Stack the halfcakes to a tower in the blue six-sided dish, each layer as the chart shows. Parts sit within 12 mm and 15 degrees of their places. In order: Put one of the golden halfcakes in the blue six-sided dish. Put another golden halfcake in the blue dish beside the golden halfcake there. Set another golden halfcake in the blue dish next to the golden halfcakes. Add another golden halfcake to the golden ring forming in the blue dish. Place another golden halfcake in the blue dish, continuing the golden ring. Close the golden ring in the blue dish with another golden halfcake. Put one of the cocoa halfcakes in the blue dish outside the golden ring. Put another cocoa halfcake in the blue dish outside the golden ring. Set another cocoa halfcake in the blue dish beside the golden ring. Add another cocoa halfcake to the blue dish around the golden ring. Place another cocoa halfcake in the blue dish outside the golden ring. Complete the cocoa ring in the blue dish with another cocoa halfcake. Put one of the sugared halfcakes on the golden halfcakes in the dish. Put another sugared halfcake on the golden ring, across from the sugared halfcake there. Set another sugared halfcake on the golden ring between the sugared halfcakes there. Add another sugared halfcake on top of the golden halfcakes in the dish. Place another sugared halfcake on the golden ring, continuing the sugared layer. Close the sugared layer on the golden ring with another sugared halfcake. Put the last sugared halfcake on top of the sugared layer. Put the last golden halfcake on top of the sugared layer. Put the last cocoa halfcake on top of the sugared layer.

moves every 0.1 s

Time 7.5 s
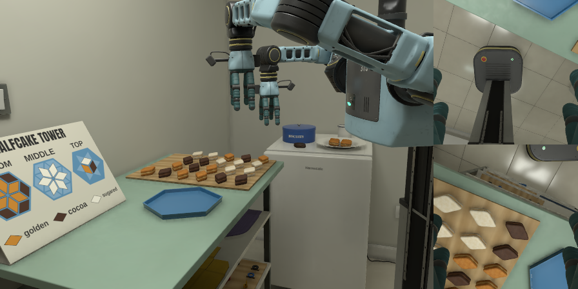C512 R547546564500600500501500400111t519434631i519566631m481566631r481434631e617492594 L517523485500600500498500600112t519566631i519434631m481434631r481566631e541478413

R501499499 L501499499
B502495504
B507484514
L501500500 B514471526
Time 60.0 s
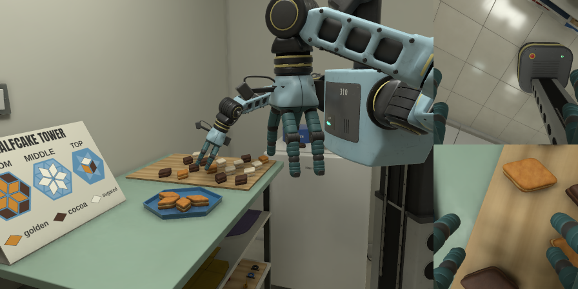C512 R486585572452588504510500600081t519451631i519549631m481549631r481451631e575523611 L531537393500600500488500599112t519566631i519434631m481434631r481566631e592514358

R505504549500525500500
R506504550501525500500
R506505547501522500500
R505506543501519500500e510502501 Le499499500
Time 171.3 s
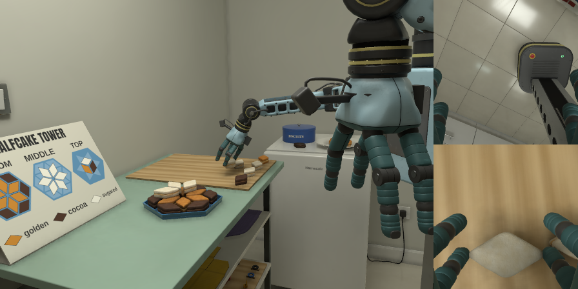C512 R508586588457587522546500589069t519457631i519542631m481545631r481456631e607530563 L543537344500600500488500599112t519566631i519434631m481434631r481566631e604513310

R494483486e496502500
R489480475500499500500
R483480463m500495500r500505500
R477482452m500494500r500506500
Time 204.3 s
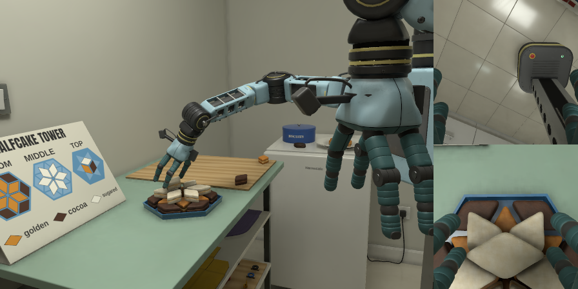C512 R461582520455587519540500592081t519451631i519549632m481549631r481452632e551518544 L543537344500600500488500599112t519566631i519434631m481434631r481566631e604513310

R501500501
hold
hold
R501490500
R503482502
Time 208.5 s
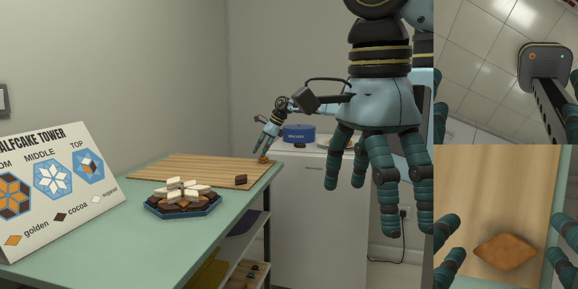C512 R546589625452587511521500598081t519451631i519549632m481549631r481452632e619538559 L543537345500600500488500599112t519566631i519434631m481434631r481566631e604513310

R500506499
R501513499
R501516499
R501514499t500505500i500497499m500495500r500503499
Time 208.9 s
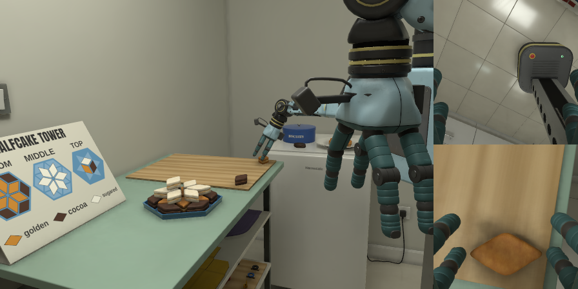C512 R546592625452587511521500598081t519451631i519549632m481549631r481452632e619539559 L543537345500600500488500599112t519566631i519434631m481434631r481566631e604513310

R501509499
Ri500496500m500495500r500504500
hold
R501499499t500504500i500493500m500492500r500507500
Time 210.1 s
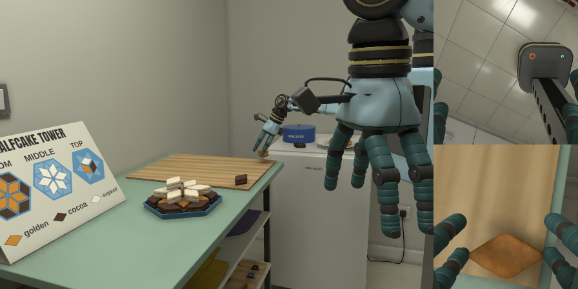C512 R545587625453587511521500598070t519457631i519543631m481545631r481455631e619538559 L543537345500600500488500599112t519566631i519434631m481434631r481566631e604513310

Rr500504500
Rm500496500r500504500
R500495498r500505500
R498488495499501500500m500495500
R493480487499503500500
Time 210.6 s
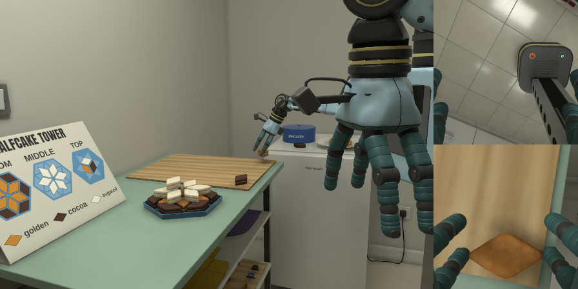C512 R545586624452587511521500598070t519457631i519543631m481545631r481456631e619537559 L543537345500600500488500599112t519566631i519434631m481434631r481566631e604513310

R486476476500507500500m500495500
R479475464500511500500m500494500r500505500
R473476453500514500500e512496497
R468479445500516500500e506496499
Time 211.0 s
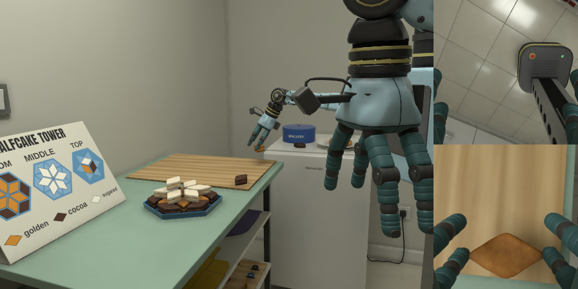C512 R539578615454588515531500595070t519457631i519543631m481544631r481456631e623535558 L543537345500600500488500599112t519566631i519434631m481434631r481566631e604513310

R465482441500518500500m500494500r500506501e500495501
R464485440500519500500e493492504
R464488440499519501500m500493500e483490507
R464490440499519501500e477492508
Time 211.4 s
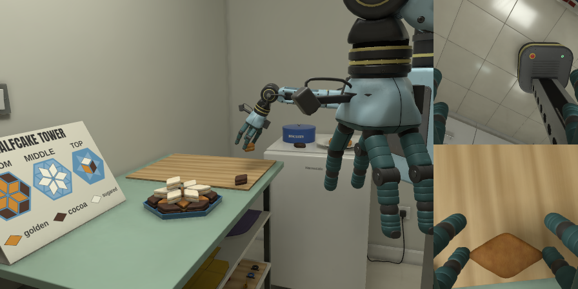C512 R527573597459587525550499587070t519457631i519543631m481544631r481456631e622533559 L543537344500600500488500599112t519566631i519434631m481434631r481566631e604513310

R464492439499519501500r500507500
R464492439500519501500
R464494439500519500500
R464494439499519500500m500493499r500507499
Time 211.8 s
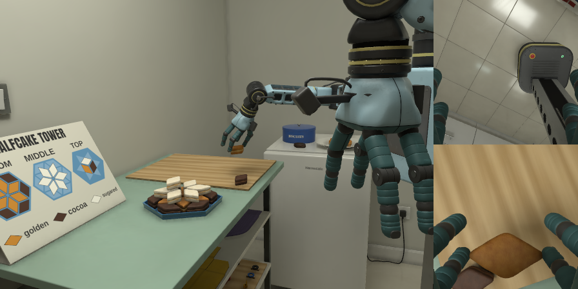C512 R514571578464587533567499574070t519457631i519543631m481544631r481456631e610529562 L543537344500600500488500599112t519566631i519434631m481434631r481566631e604513310

R464495438499519500500m500492499
R464496438499519501500
R464497438500518501500
R465498439500518500500r500508500
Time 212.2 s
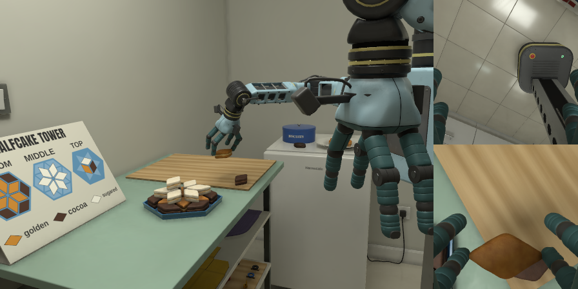C512 R501569558472587540582500558070t519457631i519543631m481543630r481456631e588523563 L543537344500600500488500599112t519566631i519434631m481434631r481566631e604513310

R465498439500518500500
R465499439500519500500m500493500e429481467
R464500438500519501500e430484459
R464500438500518501500m500492501r500509500e434486452
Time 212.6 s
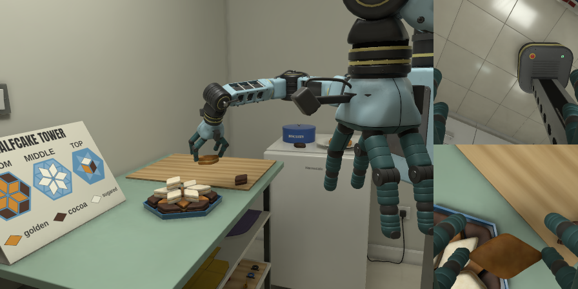C512 R489570539482587545592499539070t519457631i519543631m481543630r481456631e564517554 L543537344500600500488500599112t519566631i519434631m481434631r481566631e604513310

R465501438500518501500
R467503441500517501500
R471505447500515501500
R476506456499512501500
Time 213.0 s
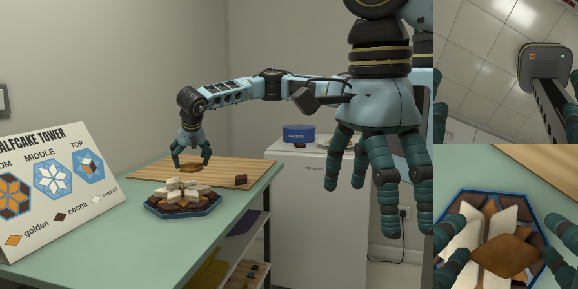C512 R477570520491587548598499520070t519457631i519543631m481543631r481456631e545515537 L543538344500600500488500599112t519566631i519434631m481434631r481566631e604513310

R482507467499508501500
R489511479499505501500r500509501
R495516490
R499521497
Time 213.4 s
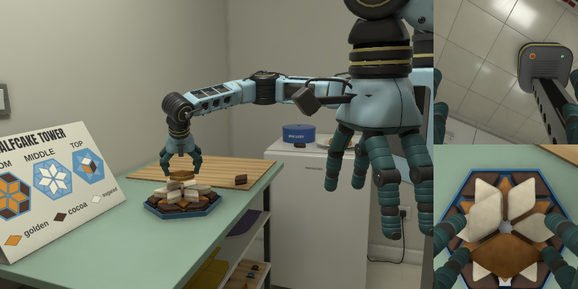C512 R471574511494587548599500512070t519457631i519543631m481544631r481456631e538517527 L543538344500600500488500599112t519566631i519434631m481434631r481566631e604513310

R501523501500500500500r500510500
R501521501
R501517501
R501510500t500494500i500506500m500498500r500503500
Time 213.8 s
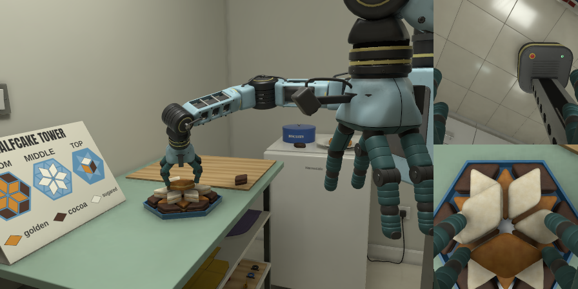C512 R471581511494587548599500512070t519457631i519543631m481544631r481457632e538520526 L543537344500600500488500599112t519566631i519434631m481434631r481566631e604513310

Rm500499500r500501500
Rm500500501r500500501
Rr500499500
Rm500501500r500499500
Rr500499500
Rm500502500r500499500
Rm500502500r500497500
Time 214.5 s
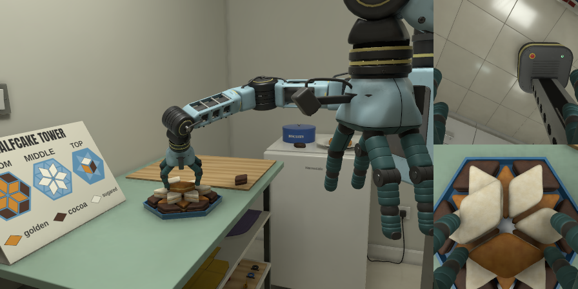C512 R471582511494587548599500512081t519451631i519549631m481547632r481453632e538520526 L543538344500600500488500599112t519566631i519434631m481434631r481566631e604513310

Rm500503500
hold
hold
Rr500499499
R501500501
R502500502
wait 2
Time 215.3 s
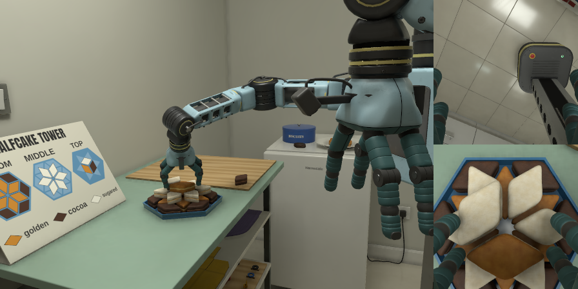C512 R471582512494587548599500512081t519451631i519549631m481549632r481451631e538521526 L543538344500600500488500599112t519566631i519434631m481434631r481566631e604513310

hold
hold
R501491500
R502483502500499500500
R509477510500495500500
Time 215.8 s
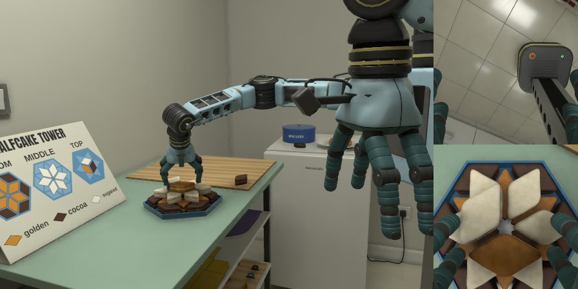C512 R471579512494587548599500513081t519451631i519549631m481549632r481451631e538520527 L543538344500600500488500599112t519566631i519434631m481434631r481566631e604513310

R518477520500490500500
R529482532500484500500
R537488540500480500500
R542494545500478500500
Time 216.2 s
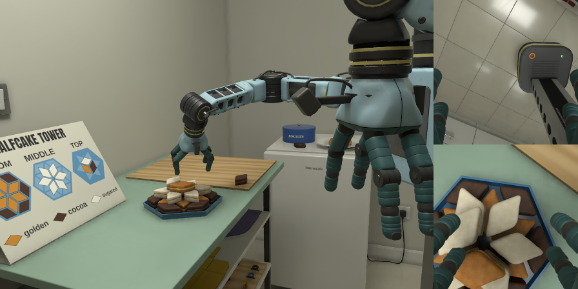C512 R480574521485587546595500530081t519451631i519549631m481549632r481451631e547517540 L543538344500600500488500599112t519566631i519434631m481434631r481566631e604513310

R543498547500477500500
R544502547500477499500
R545505548500476499500
R546508548500476499500
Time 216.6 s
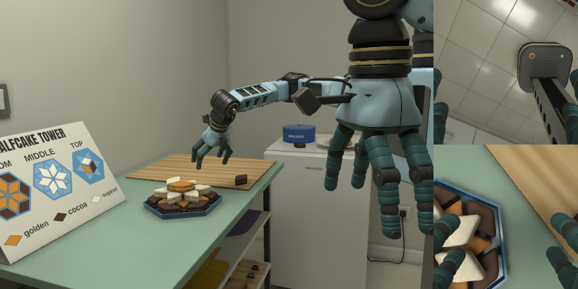C512 R495575536473587541584500554081t519451631i519549631m481549632r481451631e568519556 L543537344500600500488500599112t519566631i519434631m481434631r481566631e604513310

R546511548500476500500
R546516548500477500500
R545521547500479500500e583518510
R540525541500483499500e569517502
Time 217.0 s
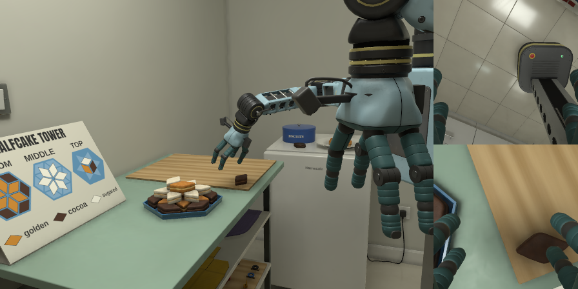C512 R509580551464587532567501574081t519451631i519549631m481549632r481451631e596525563 L543537344500600500488500599112t519566631i519434631m481434631r481566631e604513310

R532526532500487500500e555512498
R522524521500492500500
R514519513
R507511507
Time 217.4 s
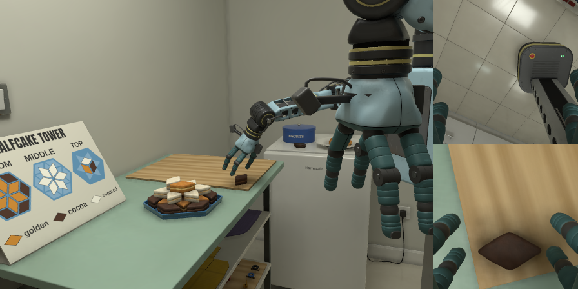C512 R517588558461587529560500580081t519451631i519549631m481549632r481451631e611528562 L543537344500600500488500599112t519566631i519434631m481434631r481566631e604513310

R504505503
hold
hold
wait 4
R500499499
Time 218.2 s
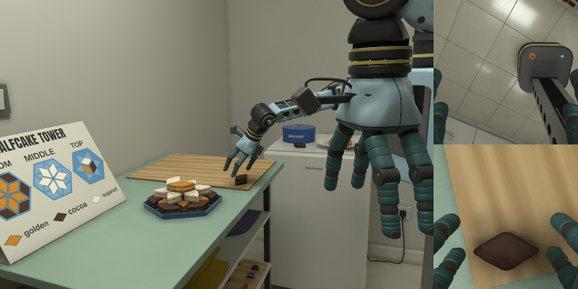C512 R517588558461587529560500580081t519451631i519549631m481549632r481451631e612528562 L543537344500600500488500599112t519566631i519434631m481434631r481566631e604513310

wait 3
R501500500
hold
hold
R501507500500498500500
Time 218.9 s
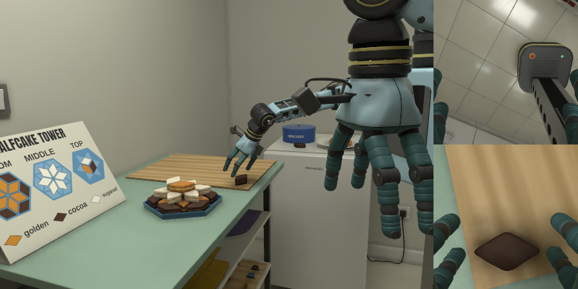C512 R517588558461587529560500580081t519451631i519549631m481549632r481451631e611528562 L543537344500600500488500599112t519566631i519434631m481434631r481566631e604513310

R501513501
R501516501500498500500
R501514501t500504500i500495500m500497499r500506500
R501510500
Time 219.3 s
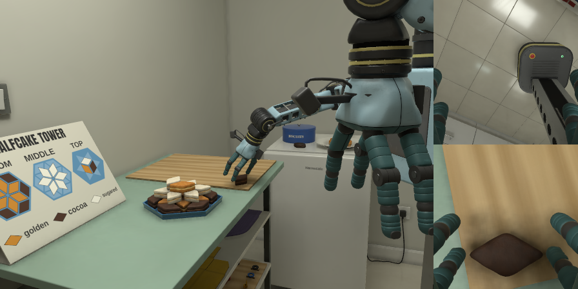C512 R517593558461587528558500581080t519452631i519548631m481548631r481452631e611528562 L543537344500600500488500599112t519566631i519434631m481434631r481566631e604513310

Rt500504500i500495500m500496500
Rt500501500i500498500m500498500
R501499500t500504500i500494500m500493500r500508500
R501492500
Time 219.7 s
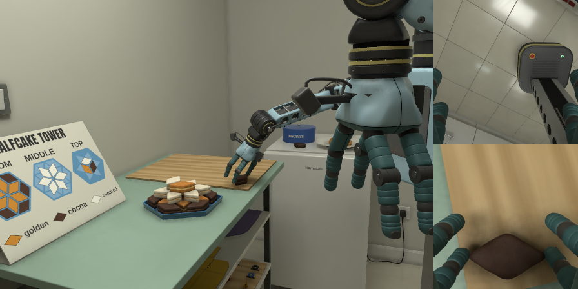C512 R517594558460587528558500581071t519456631i519543631m481546631r481456631e610528562 L543537344500600500488500599112t519566631i519434631m481434631r481566631e604513310

R501483500t500504500i500494500m500491500r500509500
R501478500t500499500i500503500m500497500r500501500e505502499
R501478500i500504500m500497500e504503499
R501485500m500496501e501503499
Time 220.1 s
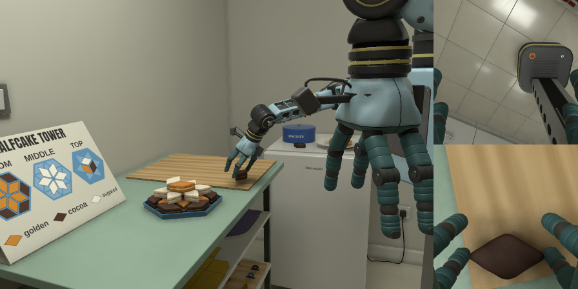C512 R517589558460587528558500581067t519457631i519541631m481545631r481456631e612528562 L543537344500600500488500599112t519566631i519434631m481434631r481566631e604513310

Rr500501501
Rm500495500r500502501
hold
hold
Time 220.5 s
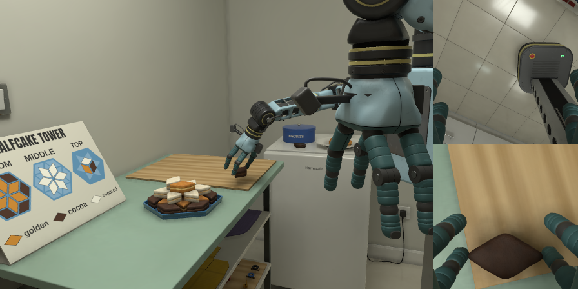C512 R517587558461587528558500581069t519457631i519543631m481544631r481454631e612528562 L543537344500600500488500599112t519566631i519434631m481434631r481566631e604513310

R500491498500499500500m500496500r500504500
R497482496500497500500r500505500
R491474491500492500500r500506500
R485470485500486500500
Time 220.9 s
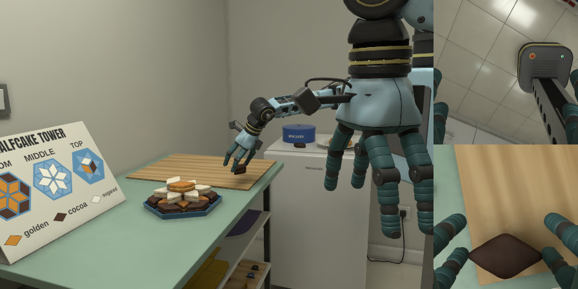C512 R516583557460588527556500583069t519457631i519543631m481544631r481455631e611528562 L543537344500600500488500599112t519566631i519434631m481434631r481566631e604513310

R479472479500481500500r500506500
R476475476500478500500r500506500
R474480473500476500500r500507500
R473483473500475500500m500495500
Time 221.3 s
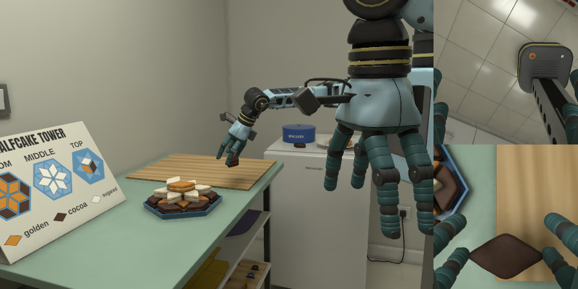C512 R508574550455588517536500593070t519457631i519543631m481544631r481455631e606527563 L543538344500600500488500599112t519566631i519434631m481434631r481566631e604513310

R472487472500475501500r500507500
R472490472500475501500
R473492472500475501500r500507500
R473493472500475500500
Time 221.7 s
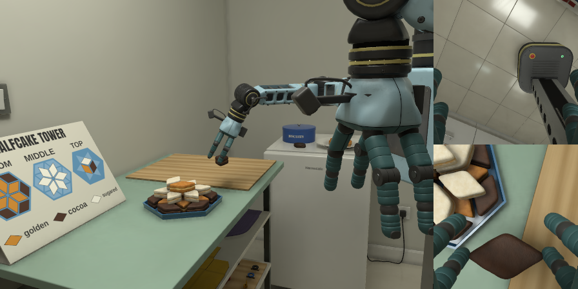C512 R498571541452588504508500600070t519457631i519543631m481544631r481456631e597525563 L543537344500600500488500599112t519566631i519434631m481434631r481566631e604513310

R473494472499475500500m500494500r500507500
R473496472499475500500
R474497472499475501500r500508500
R474499472500475501500
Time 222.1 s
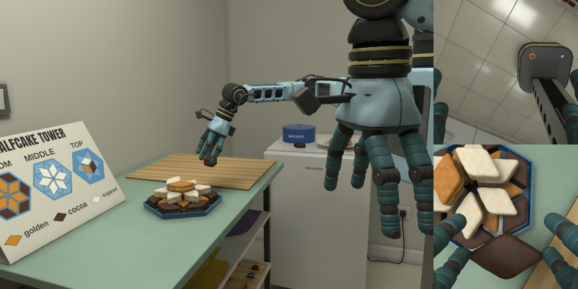C512 R488570532453588490480500598070t519457631i519543631m481544631r481456631e586522562 L543537344500600500488500599112t519566631i519434631m481434631r481566631e604513310

R474500472500475501500
R474501472500475501500m500493500
R476503474500477501500
R479505477500480501500r500508500e471494487
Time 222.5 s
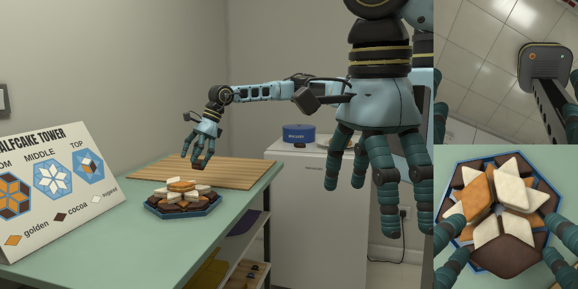C512 R479570523457588477453500588070t519457631i519543631m481544631r481456631e575521559 L543537344500600500488500599112t519566631i519434631m481434631r481566631e604513310

R484507482500485500500e476494488
R488509487500489500500m500492500
R494514492500493500500
R498519497
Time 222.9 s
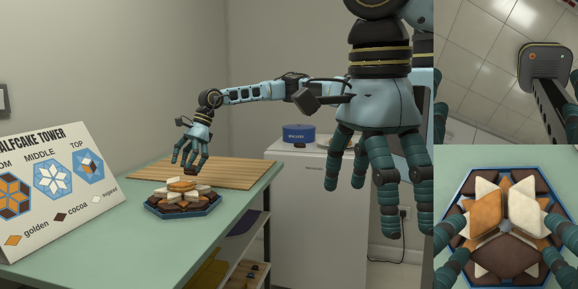C512 R474573518462588471440500580070t519457631i519543631m481544631r481457631e569519556 L543538344500600500488500599112t519566631i519434631m481434631r481566631e604513310

R501523500
R502523500
R501518500r500509500
R501513500t500494500i500506500m500498501r500502501
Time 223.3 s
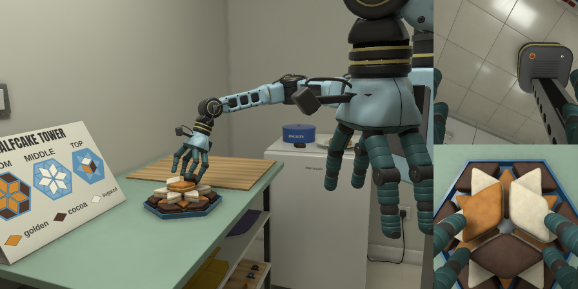C512 R474581518462588471440500580070t519457631i519543631m481544631r481457631e568521556 L543537344500600500488500599112t519566631i519434631m481434631r481566631e604513310

Rm500499501r500501501
Rm500499501r500500501
Rm500499500r500499500
Rm500501500
Ri500501500r500499500
Rm500501500r500498500
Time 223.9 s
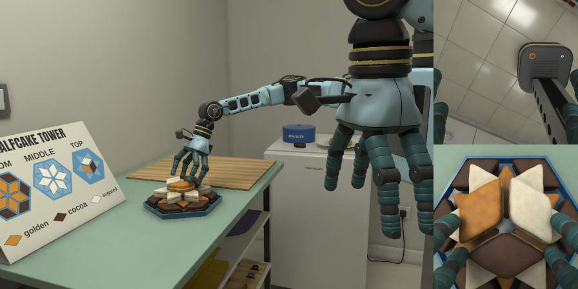C512 R474583518462588471440500580081t519451631i519549631m481546632r481454632e568521556 L543537344500600500488500599112t519566631i519434631m481434631r481566631e604513310

Rm500502500r500497500
Rm500503500
hold
Rm500502499r500499499
R501495500
R501487500
R501475500t500487500i500513500m500513500r500487500
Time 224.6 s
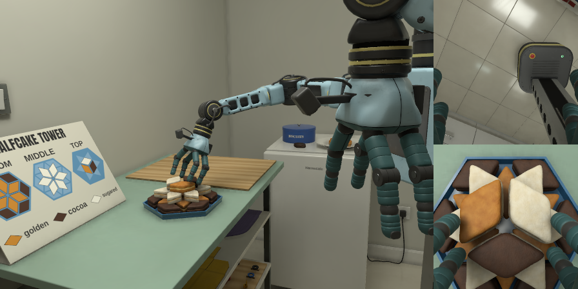C512 R474581518462588471440500580081t519451631i519549631m481549631r481451631e568521556 L543537344500600500488500599112t519566631i519434631m481434631r481566631e604513310

R501463500t500483500i500517500m500517500r500482500
R501451499r500485500
R500441499
R500435499
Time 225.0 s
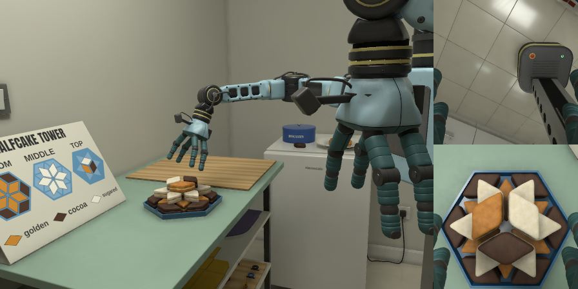C512 R474567518461588471440500580111t519434631i519565631m481565631r481434631e569519556 L543537344500600500488500599112t519566631i519434631m481434631r481566631e604513310

R499432498e494484495
R499435498e491482493
R498442497e491482492
R498455497
